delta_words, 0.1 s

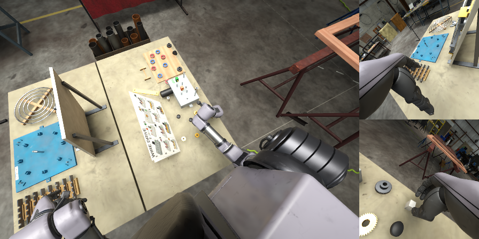R 226 783 301, 0 100 0, 88 0 47, 29, tips 15 25 124, 22 69 125, 5 69 125, -11 40 66, -27 37 59. L -441 554 -147, 0 100 0, 99 0 -17, 96, tips 15 12 123, 26 -105 124, 5 -106 125, -16 -106 122, -40 -102 103. Base. Camera 842, 0 95 32, 100 0 0

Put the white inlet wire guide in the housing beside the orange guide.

R left 3 down 7 away 3 ccw 5 open 4t500498500i500502500m500502500r500500500l500500500 L right 0 tipaway 0 B500500500
